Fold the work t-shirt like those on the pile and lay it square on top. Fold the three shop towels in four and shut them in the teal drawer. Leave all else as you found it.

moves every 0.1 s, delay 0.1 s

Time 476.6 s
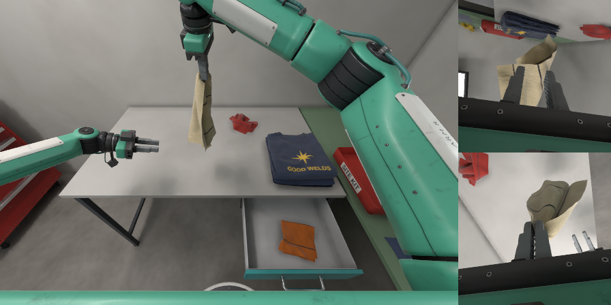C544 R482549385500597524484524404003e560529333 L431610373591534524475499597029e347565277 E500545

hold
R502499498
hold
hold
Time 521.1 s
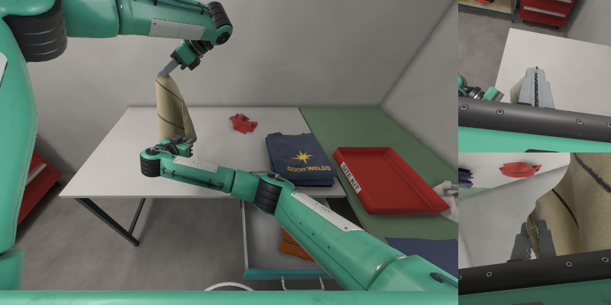C544 R463612387538530587408500540011e532606317 L445548391418557499499501600002e432502320 E500545

hold
hold
hold
hold
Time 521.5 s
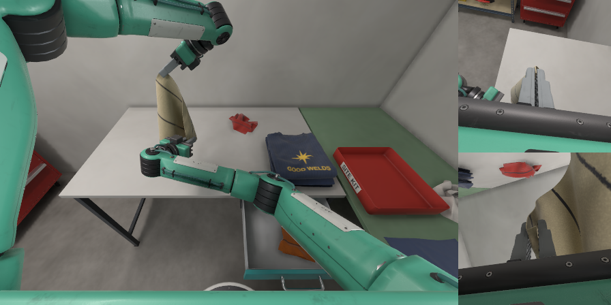C544 R463612387538530587408500540011e532606317 L445548391418557499499501600002e432502320 E500545

hold
R502498497498498499500 L499500497501500499500
R504498496497496498500 L497501496501500497500
R505497496496494497500 L495501495501500496500
R505497495495493496500 L493502494501499496500e490498498
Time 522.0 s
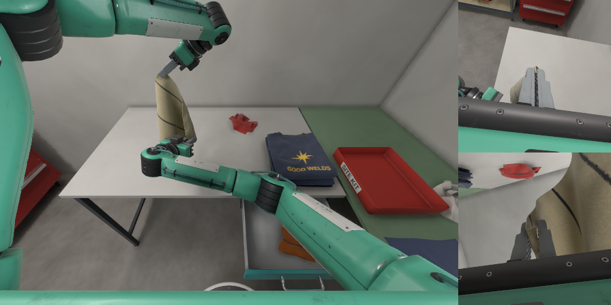C544 R464612387536532588407502537011e533606318 L445548390419559500500500600002e430502320 E500545

R506496494494492495500 L492504493500500495500
R507496493494490495500 L491505492500500494500
R508495493493489494500 L489505491501500493500
R508494492492488493500e522495508 L489506490501500493500
